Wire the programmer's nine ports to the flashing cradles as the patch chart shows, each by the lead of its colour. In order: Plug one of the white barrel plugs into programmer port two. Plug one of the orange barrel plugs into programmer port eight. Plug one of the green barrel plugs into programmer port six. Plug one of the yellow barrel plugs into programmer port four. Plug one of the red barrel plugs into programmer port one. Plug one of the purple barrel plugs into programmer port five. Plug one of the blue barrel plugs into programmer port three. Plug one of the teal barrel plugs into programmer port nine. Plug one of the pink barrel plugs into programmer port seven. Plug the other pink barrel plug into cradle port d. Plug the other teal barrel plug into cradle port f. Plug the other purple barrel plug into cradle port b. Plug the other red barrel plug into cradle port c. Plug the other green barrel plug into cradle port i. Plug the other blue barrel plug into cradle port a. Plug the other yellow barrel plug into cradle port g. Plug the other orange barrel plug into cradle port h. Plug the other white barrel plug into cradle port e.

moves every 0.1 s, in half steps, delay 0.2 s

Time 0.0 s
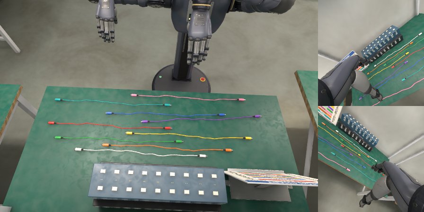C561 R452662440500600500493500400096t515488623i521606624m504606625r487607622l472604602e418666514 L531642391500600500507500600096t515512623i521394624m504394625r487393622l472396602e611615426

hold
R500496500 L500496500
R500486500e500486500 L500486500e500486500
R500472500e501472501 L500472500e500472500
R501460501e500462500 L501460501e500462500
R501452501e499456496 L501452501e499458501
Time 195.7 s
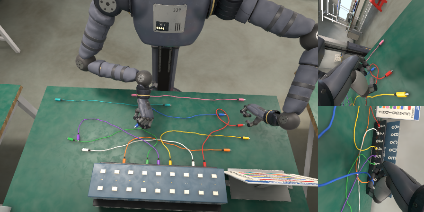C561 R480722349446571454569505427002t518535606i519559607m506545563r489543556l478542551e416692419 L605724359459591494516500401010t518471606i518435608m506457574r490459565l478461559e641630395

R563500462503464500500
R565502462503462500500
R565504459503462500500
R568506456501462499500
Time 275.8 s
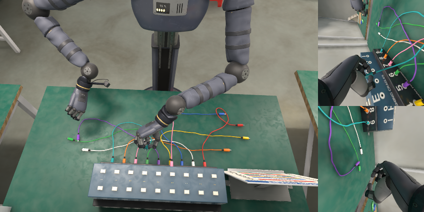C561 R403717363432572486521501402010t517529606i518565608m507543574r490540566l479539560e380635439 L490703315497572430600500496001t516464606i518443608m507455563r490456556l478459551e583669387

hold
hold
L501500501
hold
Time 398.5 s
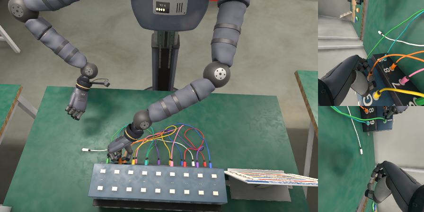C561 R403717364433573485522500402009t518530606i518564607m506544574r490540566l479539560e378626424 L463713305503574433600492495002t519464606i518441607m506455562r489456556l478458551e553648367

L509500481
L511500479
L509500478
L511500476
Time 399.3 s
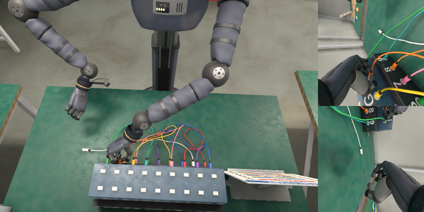C561 R403717364433573485522500402009t518530606i518564607m506544574r490540566l479539560e378626424 L463713304503574433600492495001t522464605i518441606m506455562r489456556l478458551e552647366

L509502492
L510502493
hold
hold
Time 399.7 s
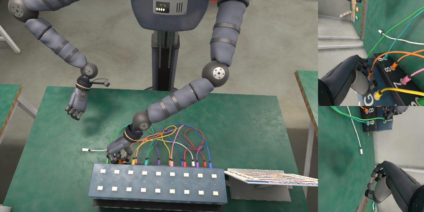C561 R403717364433573485522500402009t518530606i518564607m506544574r490540566l479539560e378626424 L463713304503574433600492496001t522464605i518441607m506455562r489456556l478458551e553648366

hold
L506500495t499490494i502510494
L503500500t500500499i500501500
L501500501t500502500i500499500
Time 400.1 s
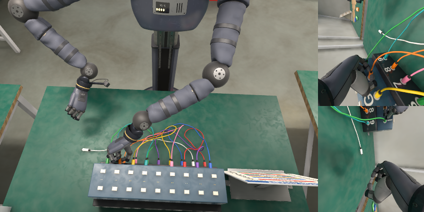C561 R402717364433573485522500402009t518530606i518564607m506544574r490540566l479539560e378626424 L463713304503574433600492496001t522464605i518441607m506455562r489456556l478458551e553648366

L500500503t500503501i500497500
L500500508t500504501i499496500
L499502514499500501500t500503500
L501502516496502501500i500499500
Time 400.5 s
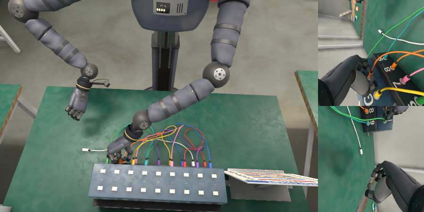C561 R403717363433572485522500402009t518530606i518564607m506544574r490540566l479539560e378626424 L463713304504574433600491496004t522466606i518440607m506455562r489456556l478458551e553648367

L502502517
L501502516497502500500t498501500i500499500m500501505r500500503l500500502
L501502513t497501500m500502507r500502505l501502505
L502502509t497501501m500501508r501503507l501503506
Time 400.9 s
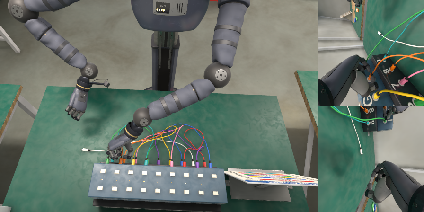C561 R403717363433573485522500402009t518530606i518564607m506544574r490540566l479539560e378626424 L463713307503573431600492496008t522469606i518437607m506455562r489456556l478458551e555650368

L501500504t498501501i500499501m500500506r500501504l501502503
Lm500500505r500500502l500500502
Lt499501500r500500502l500500502
Lt499496500i500504500m500500502r500501504l501501503
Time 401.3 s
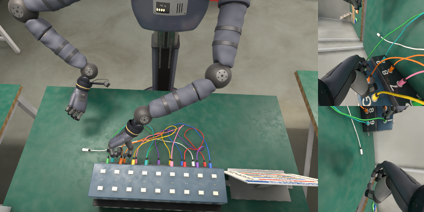C561 R403717363433573485522500402009t518530606i518564607m506544574r490540566l479539560e378626424 L463713309503572431600491495009t519470606i518436607m506456571r490459562l478460557e556652368

Lt499495500i500505500r500501503
L500502500i501505500
Li501505500
Lt500499500i500505500
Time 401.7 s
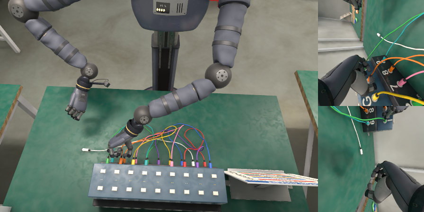C561 R403717363433573485522500402009t518530606i518564607m506544574r490540566l479539560e378626424 L463713309503572431600491495005t518468607i518438608m506456574r490459566l479461559e556652368

Lt500499500i500505500
Lt500498500i500505500
Lt500497500i501505500
Lt500496500
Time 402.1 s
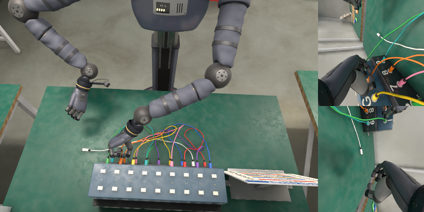C561 R403717363433573485522500402009t518530606i518564607m506544574r490540566l479539560e378626424 L463713309503572431600491495000t517465607i518444608m506456574r490460566l479461560e556652369

Lt501496497i501505497
Lt502486492i503514491m500500497r500500498l500499498
Lt503479485i505520483r500500497l501500497
Lt503476484i505522482m500500497l501500497
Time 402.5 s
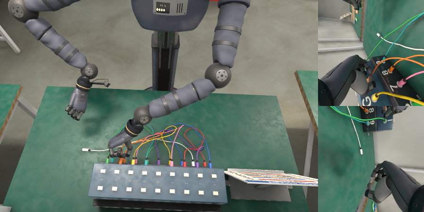C561 R403717363433573485522500402009t518530606i518564607m506544574r490540566l479539560e378626424 L463713309503572431600491495000t517464607i519446609m506456574r490460566l479461560e556652369

Lt503478485i505521483m500500497r500500497l501500497
Lt503482488i504517487m500500497r500500497
Lt502486492i503514491m500500497l500500498
Lt501488493i502512492m500500497r500500497l500500498
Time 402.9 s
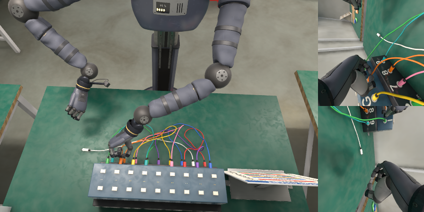C561 R403717363433573485522500402009t518530606i518564607m506544574r490540566l479539560e378626424 L463713309503572431600491495000t517464607i519447609m507456570r490460563l479461556e556652369

Lm500500497l500500498
Lm500500497r500499497l500499498
Lm500500497l500499498
Lr500499498
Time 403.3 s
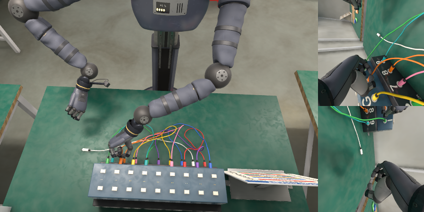C561 R403717363433573485522500402009t518530606i518564607m506544574r490540566l479539560e378626424 L463713309503572431600491495000t518464607i520447609m507456566r490460559l479461553e556652369

L500498500m500499498r500499498l500499499
L499496499
L499496496
L502496493t502486492i502513491r499498499l500499500
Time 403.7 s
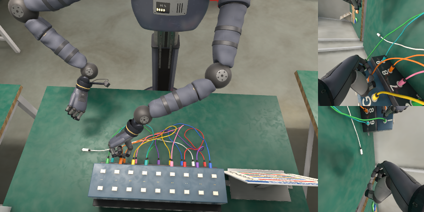C561 R403717363433573485522500402009t518530606i518564607m506544574r490540566l479539560e378626424 L463713309503572431600492495000t518464607i520447609m507455563r490458556l478459551e556652369

L502498490t502484491i502515489
L502500487t502482489i503517487
L504500483t502480487i504519485
L504500480t503478485i505521483
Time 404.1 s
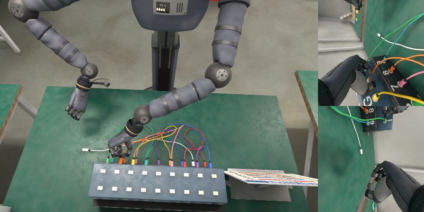C561 R403717364433572485522500402009t518530606i518564607m506544574r490540566l479539560e378626424 L463713309503572431600492495000t518464607i519447609m507455563r490457556l478458551e556651368

L504500480t503476483i505522481
L504500478
L505500476i505522482
L505500476
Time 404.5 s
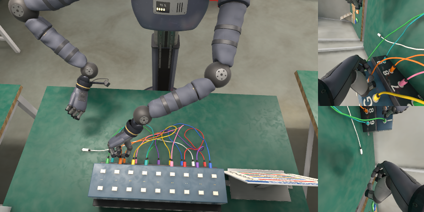C561 R403717364433572485521500402009t518530606i518564607m506544574r490540566l479539560e378626424 L463713309502572431600492495000t518464607i519447609m507455563r489457556l478458551e555651368

hold
hold
L503502489
L503502494
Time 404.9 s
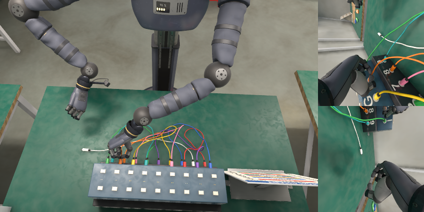C561 R403717364433572485522500402009t518530606i518564607m506544574r490540566l479539560e378626424 L463713308502572431600492495000t518464607i519447609m507455563r489457556l478458551e555650368

hold
hold
L503500494
hold
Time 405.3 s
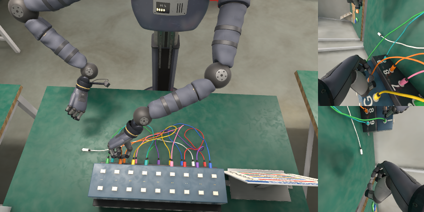C561 R403717363433572485522500402009t518530606i518564607m506544574r490540566l479539560e378626424 L463713308502572431600492495000t518464607i519447609m507455563r489457556l478458551e555651368

Lt503476483
L503500497t502482489i504515488m500501503r500501502l501501501
L501500501t500494495i500501495m500501506r501502505l501501503
Lt500505499i499490499m500502507r501504507l501503506
L498500504t500507500i499488499m500500508r500502507l501502507
